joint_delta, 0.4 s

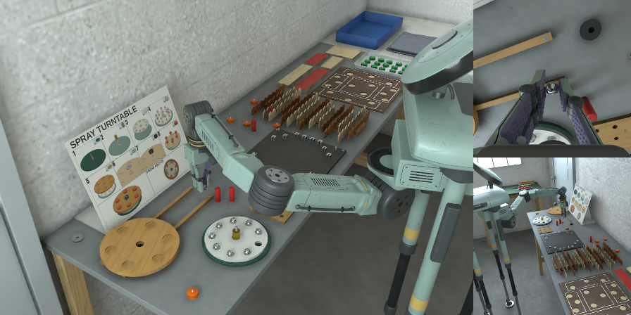R joints -39 107 85 89 -107 -95 -10, 766 -68 65, 0 0 -100, -65 -76 0, 19. Torso joints 605. Base. Camera 394 1103 992, 18 -81 -56, -98 -21 -1

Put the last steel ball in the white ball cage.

R362521430630456477490482 B500500500
